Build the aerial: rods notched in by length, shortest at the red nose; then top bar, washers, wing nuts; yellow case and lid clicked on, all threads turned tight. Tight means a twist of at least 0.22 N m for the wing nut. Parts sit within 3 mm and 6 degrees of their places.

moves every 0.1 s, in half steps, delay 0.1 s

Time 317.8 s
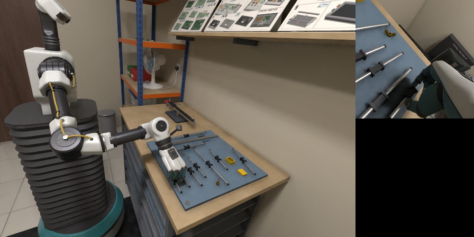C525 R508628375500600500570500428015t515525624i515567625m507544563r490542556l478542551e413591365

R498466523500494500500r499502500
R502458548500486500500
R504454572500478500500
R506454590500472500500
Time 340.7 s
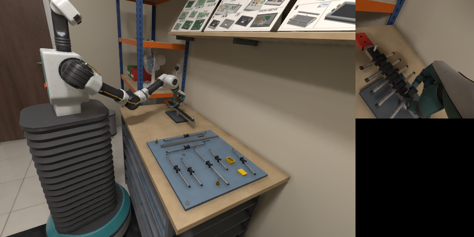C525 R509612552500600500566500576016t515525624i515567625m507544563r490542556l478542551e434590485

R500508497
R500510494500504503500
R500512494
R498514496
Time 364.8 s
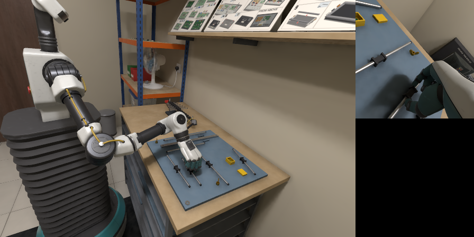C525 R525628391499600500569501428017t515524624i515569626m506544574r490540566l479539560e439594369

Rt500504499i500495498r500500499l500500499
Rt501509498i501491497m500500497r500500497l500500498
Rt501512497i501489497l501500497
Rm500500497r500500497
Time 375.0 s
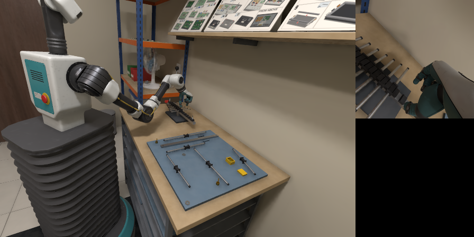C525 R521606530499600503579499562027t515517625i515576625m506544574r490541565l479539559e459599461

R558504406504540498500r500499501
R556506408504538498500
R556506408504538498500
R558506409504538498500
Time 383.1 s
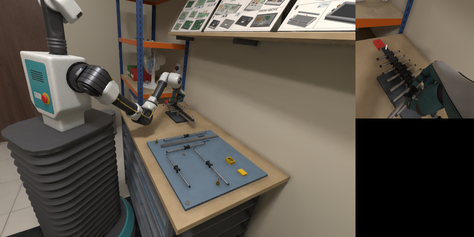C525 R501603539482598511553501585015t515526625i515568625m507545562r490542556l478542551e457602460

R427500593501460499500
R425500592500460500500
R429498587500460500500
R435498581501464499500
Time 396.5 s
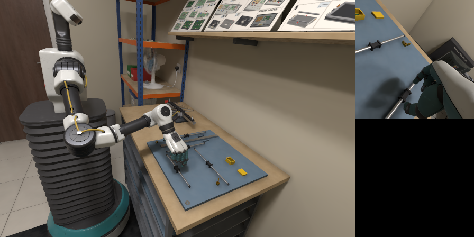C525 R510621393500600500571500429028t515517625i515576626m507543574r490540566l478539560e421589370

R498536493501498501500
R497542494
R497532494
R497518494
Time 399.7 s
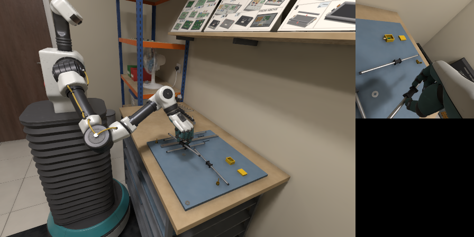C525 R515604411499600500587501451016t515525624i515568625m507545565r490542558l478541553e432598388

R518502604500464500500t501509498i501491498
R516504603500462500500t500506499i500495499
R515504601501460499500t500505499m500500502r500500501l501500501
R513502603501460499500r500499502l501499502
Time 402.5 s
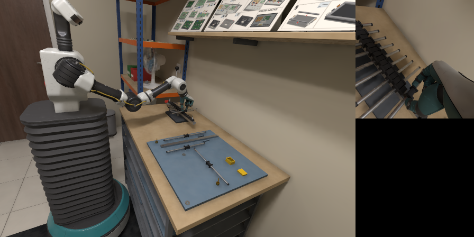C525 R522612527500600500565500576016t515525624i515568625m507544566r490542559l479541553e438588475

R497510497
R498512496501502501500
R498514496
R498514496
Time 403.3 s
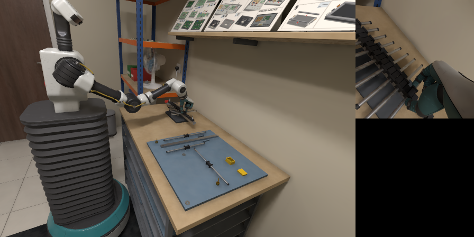C525 R521617527497600502567500574016t515525624i515568625m507544566r490542559l479541553e438589474

hold
hold
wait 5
R497500497t501503500i500497500m500500501
Rt500501500i500499500m500500501
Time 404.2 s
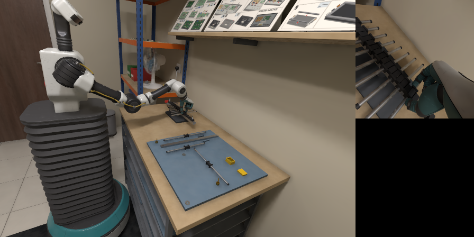C525 R521617527497600502567500574016t515525624i515568625m507544566r490542559l479541553e438590474

Rt500498500i500502500m500500499
R497500497t500496500i500504500m500500499
Rt500493500i500507500m500500501r500500501l500500501
Rt501493500m500499505r500498503l500499503
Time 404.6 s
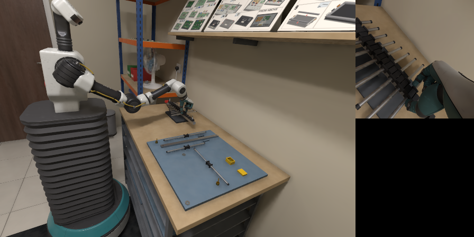C525 R521617527497600502567500574020t514523625i515570625m507544565r490542559l479541553e438590474

Rt501496500i500503500m499500506r500498504l500499504
Rt500499500m499500506l501499504
Rr500500502
R498500493t500501500r500500502
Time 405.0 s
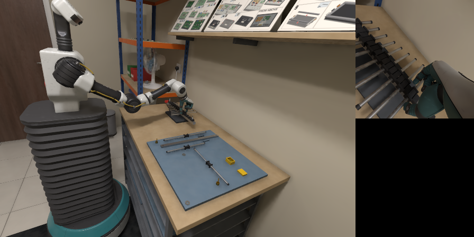C525 R521617527497600502567500574028t515517625i515576625m506544572r490540563l478539558e438590474

Rm500500501r500500502l500500501
hold
hold
R500484492r500500501
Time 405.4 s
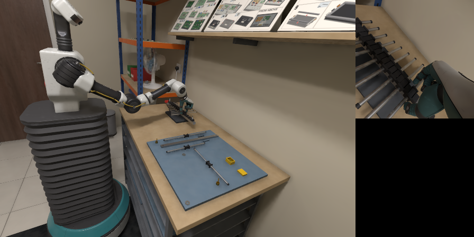C525 R521617527497600502567500574027t515518625i515576625m506544574r490540565l479539559e438590474

R499468480
R500460448
R500470412500502500500
R500482388500504500500
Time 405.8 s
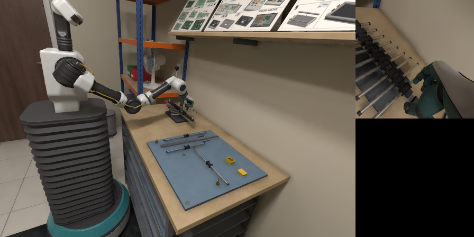C525 R521611521498600502567500574027t515518625i515576625m506544574r490540566l479539559e439590472

R502492381
R501498378500502500500
R503500377500502500500
R503500377
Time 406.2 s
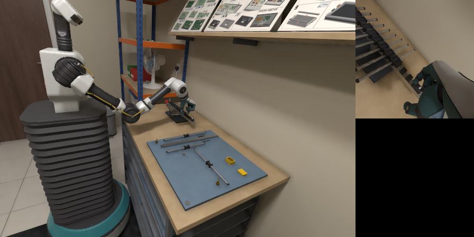C525 R522609498499600502569499573027t515518625i515576625m506544574r490540566l479539559e440598458

R501500378499502501500
R502500381499504499500
R501500378
R503500380500502500500
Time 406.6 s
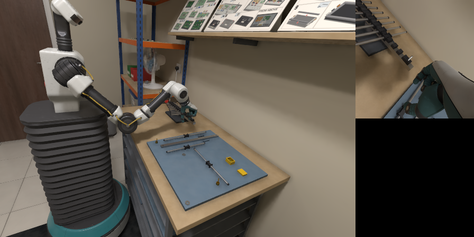C525 R522609474499600501570499571027t515518625i515576625m506544574r490540566l479539559e442603437

R503502377500502500500
R503508380500502500500
R502514384500504500500
R501536400
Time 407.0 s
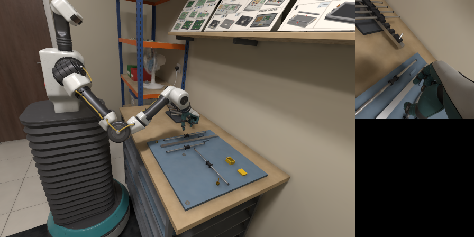C525 R523609450500600501571500570027t515518625i515576625m506544574r490540566l479539559e441601410

R499558422500502500500
R498560455
R498548482
R498526496
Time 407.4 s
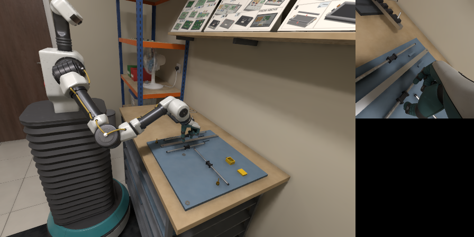C525 R523619437500600501572500569027t515518625i515576625m506544574r490540566l479539559e436598393

R499512499
hold
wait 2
R500512494499500499500
R498524493
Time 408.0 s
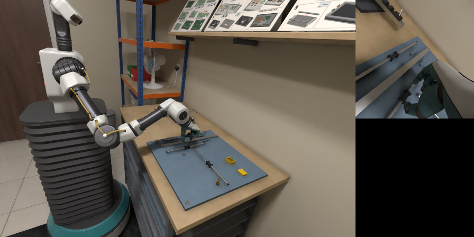C525 R523621437500600501572500569027t515518625i515576625m506544574r490540566l479539559e435599393

R498532493
R498532493
R498526496
R500522497
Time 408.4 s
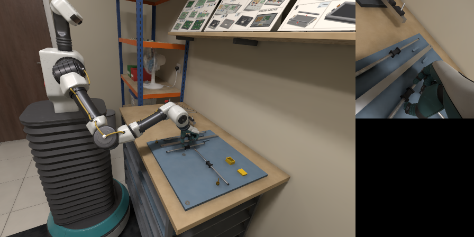C525 R523626436500600500572500569027t515518625i515576625m506544574r490540566l479539559e433601394

hold
R498506496
hold
hold
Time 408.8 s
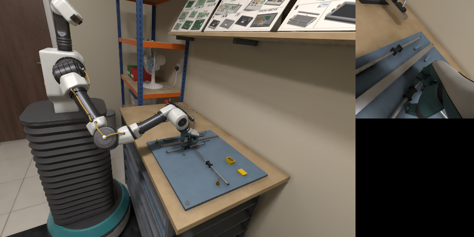C525 R523628437500600500572500569027t515518625i515576625m506544574r490540566l479539559e433602395

hold
hold
hold
R499504499
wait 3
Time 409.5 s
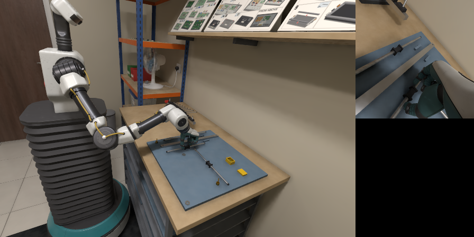C525 R523629437500600500572500569027t515518625i515576625m506544574r490540566l479539559e433602395

Rt500505500i500495500
R498504496
Rt500505500i500495500
Rt500505500i500495500
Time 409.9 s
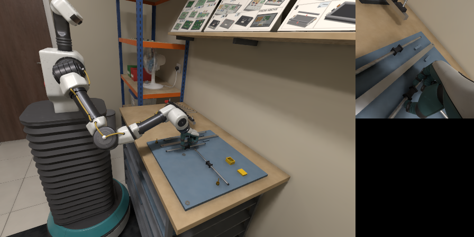C525 R523629437500600500572500569021t515522625i515572626m506544574r490540566l479539559e433602395

Rt500505500i500495500
Rt500505500i500494500
Rt500503499i500497499
Rt501507498i501493498m500500499r500501498l500500499
Rt501511497i501489497m500500497r500500497l501500497
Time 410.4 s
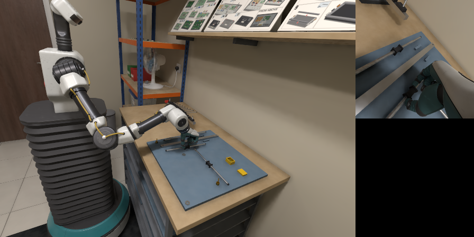C525 R523629437500600500572500569017t515525625i515569626m506544574r490540566l479539559e433602395

Rt501512497i501488497r500500497
Ri501488497m500500497r500500497l501501497
R500496497m500500497r500500497
R500488497m500500497r500500497l500500498
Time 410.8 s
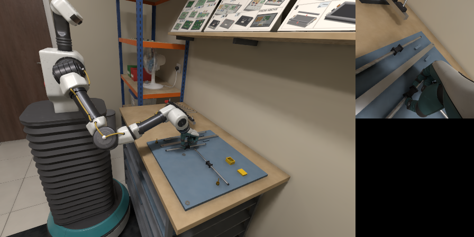C525 R523629437500600500572500569015t515526624i515568625m506544571r490540562l479540556e433602395

R500470497m500500497r500500497l500500498
R498450496500498500500
R497428506m500500497r500501498l500501498
R498412523500498500500
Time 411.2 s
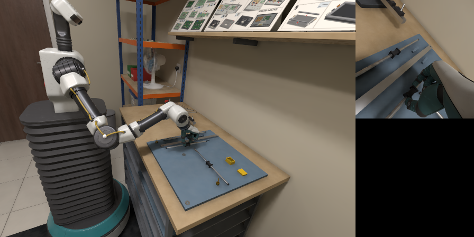C525 R523623437500600500572500570015t515526624i515568625m506544567r490540559l479540554e434600394

R500414550500498500500m500500497r500501498l500501498
R501436578500496500500
R501464602
R500484609500496500500t500511498m500501499r499501499
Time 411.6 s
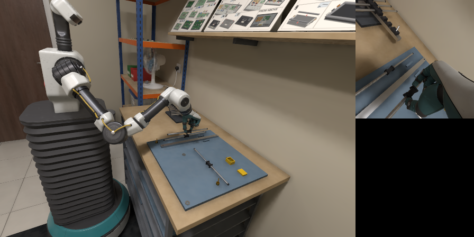C525 R523607447500600500571500571015t515526624i515568625m506544564r491541557l478541551e442599404

R500496612
R500500612500496500500
R501502613r500502499
R500502612500498500500
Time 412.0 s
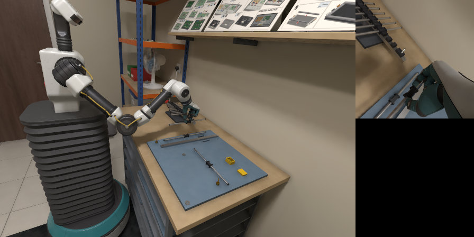C525 R524605470500600500569500572016t514526624i515568625m506545563r490542556l478541551e445601431

R501502613500498500500
R500502612501496499500
R500502612
R500504612500498497500
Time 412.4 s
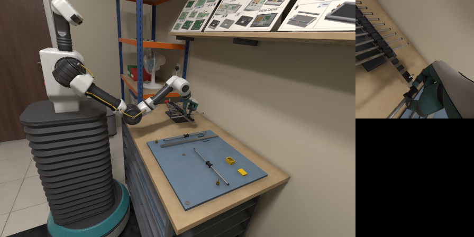C525 R524605493499600500567500574016t514526624i515568625m506545563r490543555l478541551e444597454

R501510605499498499500
R500522596500496500500
R500534571
R498538537
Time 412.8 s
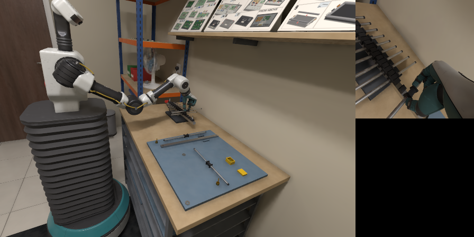C525 R525607516500600499566501575016t514526624i515568625m506545563r490543555l478541551e442589469

R499532507
hold
R500506494501500499500
hold
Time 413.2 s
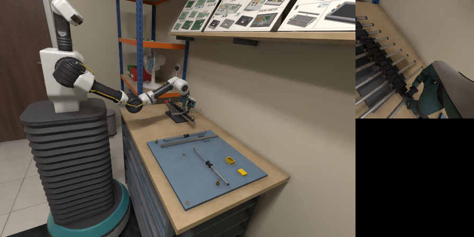C525 R525612521500600500565501576016t514526624i515568625m506545563r490543555l478541551e441589471

R498502496
hold
R497504494503502503500
R496506493503502506500
R496510493
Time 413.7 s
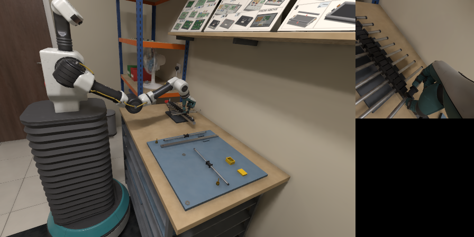C525 R525613521500600500566500576016t514526624i515568625m506545563r490543555l478541551e441589471

R497510497
R497512497
R497512497
R498514496
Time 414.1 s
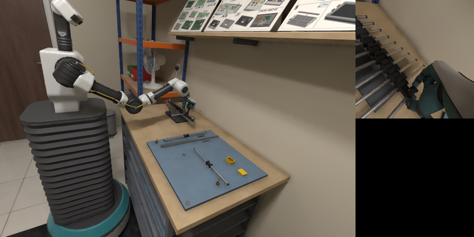C525 R525615521498600501566501575016t514526624i515568625m506545563r490543555l478541551e441589471

R498514496
R498514496
hold
R498504496
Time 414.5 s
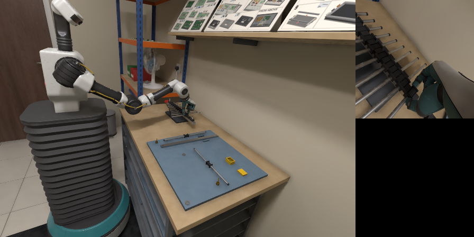C525 R525617521498600501566501575016t514526624i515568625m506545563r490543555l478541551e440590470

hold
hold
Rt501507499i501493499
R498500496t500501500i500499500
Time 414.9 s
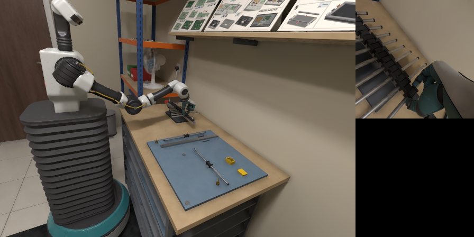C525 R525617521498600501566501575016t514526624i515568625m506545563r490543555l478541551e440590470

Rt500498500i500502500
Rt500496500i500504500
Rt500492500i500507500m500500502r500499501l500499501
R497500497m500499506r500499502l501498503
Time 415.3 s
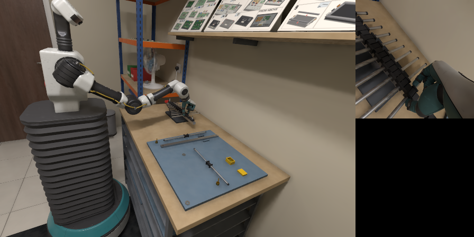C525 R525617521498600501566501575019t514524625i515571625m506545563r490543555l478541551e440590470

Ri500503500m500498507r500498506l501498505
Rt501499500m500499507r500499504
Rm500500505r500499507
Rm500501504r500499505l500500502
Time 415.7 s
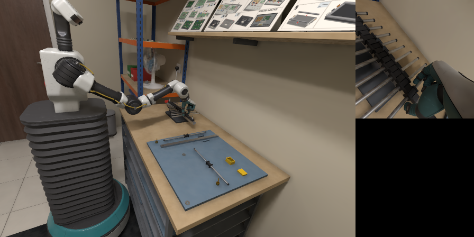C525 R525617521498600501566501575027t514517625i515576626m506543570r490541561l479539555e440590470

Rr500499503
Rm500500501r500500502l500500502
Rr500500501
Rl500500502
hold
R498490496
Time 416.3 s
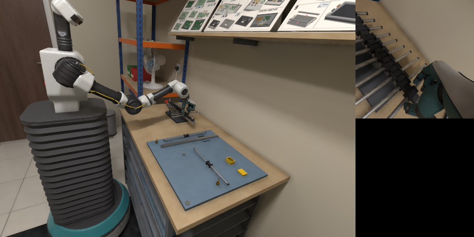C525 R525617521498600501566501575028t515517625i515576626m506543574r490540566l478539559e440590470

R497476494500502500500
R499458483500510500500
R504446460500522500500
R513448433500532500500
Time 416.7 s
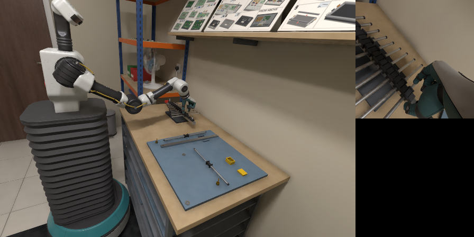C525 R525611519498600501569501572027t515517625i515576626m506543574r490540566l478539560e441590471

R518466410500536500500
R520490396500538500500
R520502396500540500500
R520506396499540501500
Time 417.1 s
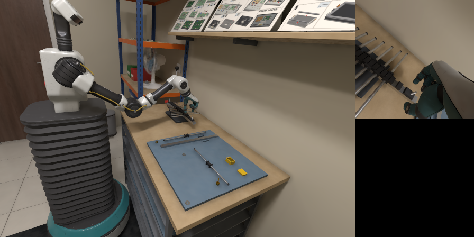C525 R528605502499600502585500552027t515517625i515576626m506543574r490540566l478539560e442593465

R520508396499540501500
R520510393500540500500
R520508393500538500500
R520508396497538500500
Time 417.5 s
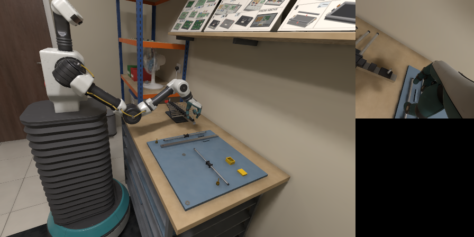C525 R533607481499600502596501527027t515517625i515576626m506543574r490540566l478539560e443598454

R522506395497540500500
R520508396500540500500
R520508396500540500500
R520508396499538499500
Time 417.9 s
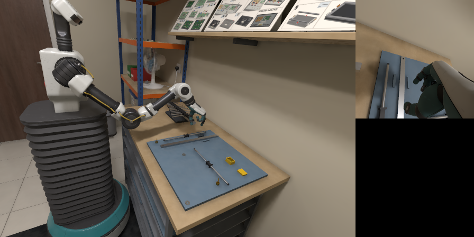C525 R537608460499600502600501499027t515517625i515576626m506543574r490540566l478539560e445599443

R520510396499538499500
R520508393499540499500
R520508396500540500500
R520508396500540500500
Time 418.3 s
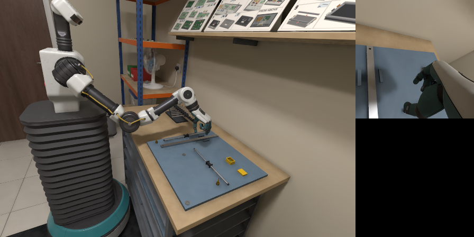C525 R541609440500600501596500472027t515517625i515576626m506543574r490540566l478539560e447598432

R520508396500540500500
R520510396497540500500
R519514397497538500500
R518526405499538499500
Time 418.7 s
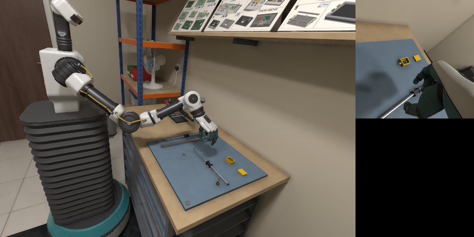C525 R546611419500600500585500447027t515517625i515576626m506543574r490540566l478539560e450594423

R516542419499536499500
R508550445500528500500
R503546473500516500500
R500530492499508499500
